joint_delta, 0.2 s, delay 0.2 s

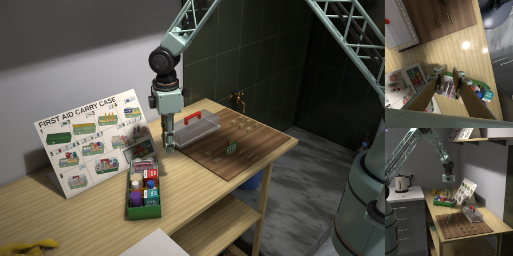R joints -31 39 106 1 35 -33, 680 389 151, 1 1 -100, -89 45 0, 28. Torso joints 165. Camera -123 1015 847, 62 -58 -52, -69 -73 0

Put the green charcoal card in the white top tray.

R567465605492435336500
